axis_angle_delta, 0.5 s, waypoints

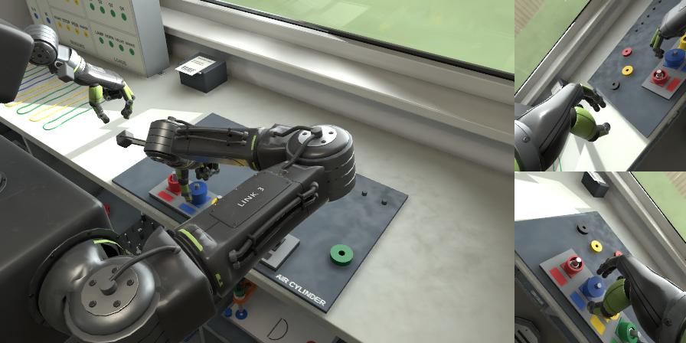R 403 64 72, -1 -1 -100, 94 34 -1, 59, tips 15 10 124, 24 84 126, 7 84 125, -10 40 65, -21 39 58. L 408 320 159, -1 0 -100, -94 34 1, 31, tips 15 -24 124, 24 -70 125, 6 -70 125, -10 -40 66, -21 -39 60. Base. Camera -62 -485 709, 59 48 -65, 61 -79 -2

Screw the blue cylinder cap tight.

right position: 0.0 -0.1 -0.1; rotation: 0.01 0.01 1.00 48.3; gripper: 5.8; thumb: 0.1 -0.1 0.0; index: 0.0 0.1 0.0; middle: 0.0 0.0 0.0; ring: 0.0 0.0 0.1; little: 0.0 0.0 0.0
left position: 0.0 0.0 0.0; thumb: 0.0 0.0 0.0; middle: 0.0 0.0 0.0; ring: 0.0 0.0 0.0; little: 0.0 0.0 0.0
base: 0.0 0.0 0.0
